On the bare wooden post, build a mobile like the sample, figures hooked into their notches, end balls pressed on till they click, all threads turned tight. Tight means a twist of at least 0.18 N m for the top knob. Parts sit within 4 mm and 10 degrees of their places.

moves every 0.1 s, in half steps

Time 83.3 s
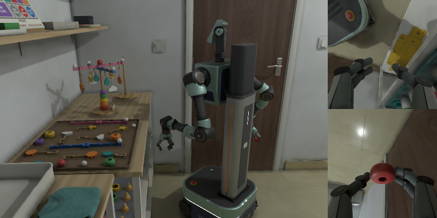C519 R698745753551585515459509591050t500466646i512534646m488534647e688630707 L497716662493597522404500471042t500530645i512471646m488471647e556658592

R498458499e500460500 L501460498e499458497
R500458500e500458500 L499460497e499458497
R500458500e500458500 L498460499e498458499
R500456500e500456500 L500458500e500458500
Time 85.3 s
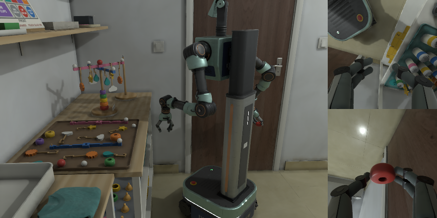C519 R697710753551585515459509591050t500466646i512534646m488534647e687593707 L497681661493597522404500471042t500530645i512471646m488471647e556619592

hold
hold
B499501503
B498504510
B497507520
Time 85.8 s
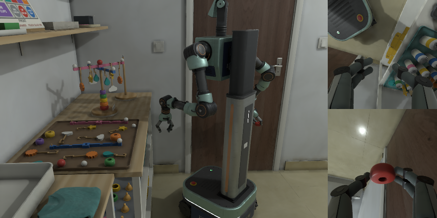C519 R695710754551585516457509590050t500466646i512534646m488534647e686593707 L497680659493597522405500469042t500530645i512471646m488471647e557619591

B495511529
B493514538
B491518546
B490520555
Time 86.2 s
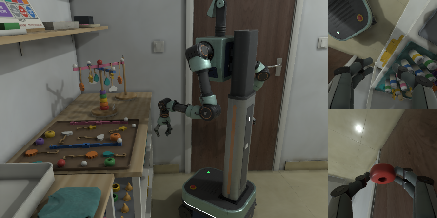C519 R679710758549585522447509584050t500466646i512534646m488534647e677593710 L494681640490597521409500458042t500530645i512471646m488471647e561619581

B489523563
B487525569
B486526572
B485528577
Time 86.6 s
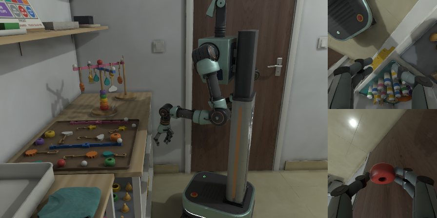C519 R651710761543585531431509571050t500466646i512534646m488534647e659593714 L494681607486597518420500440042t500530645i512471646m488471647e571619564

B485529580
B484529581
B483530585
B484530583
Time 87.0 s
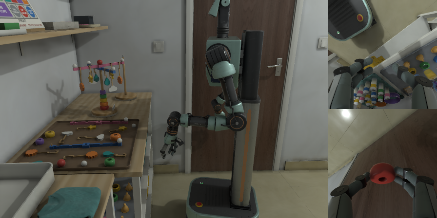C519 R618710758534585541415509552050t500466646i512534646m488534647e638593714 L503681570482597515437500423042t500530645i512471646m488471647e589619547

B485529580
B485528579
B485527575
B487525570
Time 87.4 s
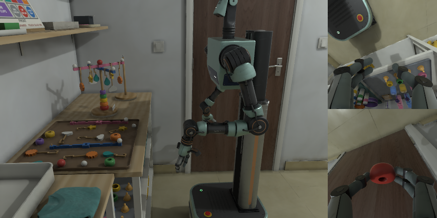C519 R588710747524585548406509532050t500466646i512534646m488534647e617593708 L520681537479597510456500410042t500530645i512471646m488471647e608619535

B488523563
B490520556
B491518550
B493515542
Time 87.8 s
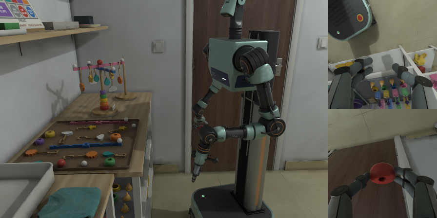C519 R569710735516585551402509516050t500466646i512534646m488534647e603593701 L536681517478597507471500404042t500530645i512471646m488471647e625619529

B494512532
B496509523
B498505514
hold
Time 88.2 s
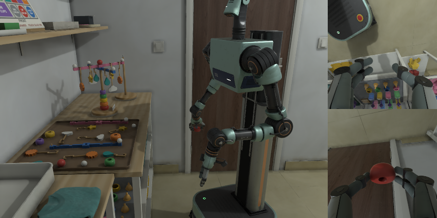C519 R563709730513585552401509510050t500466646i512534646m488534647e598593698 L543681510478597505477500403042t500530645i512471646m488471647e632619527

hold
hold
hold
hold
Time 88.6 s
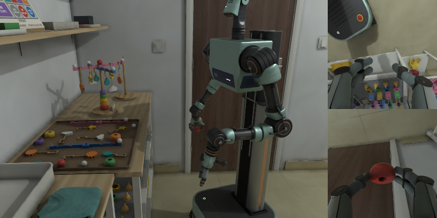C519 R563710730513585552401509510050t500466646i512534646m488534647e598593698 L542680511478597505477500403042t500530645i512471646m488471647e632619528

R496488499504490495500
R489478500508478488500
R472458501515460480500
R456438499524444474500
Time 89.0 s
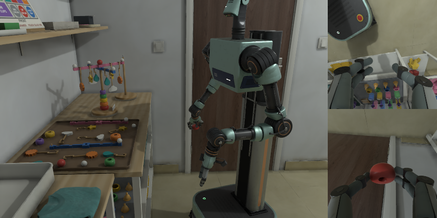C519 R559703731509579561403520489050t500466646i512534646m488534647e598592698 L542680511478597505477500403042t500530645i512471646m488471647e632619528

R437424493530438475500
R421418485533440478500
R414416478532450482500
R411416475530458487500
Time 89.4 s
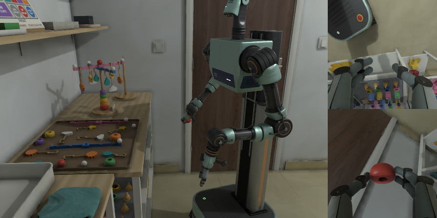C519 R542686727492563577418540459050t500466646i512534646m488534647e599591699 L542681511478597505477500403042t500530645i512471646m488471647e632619528

R410416473530464493500
R409416468529468497500
R414416466527474501500
R416414466527478503500
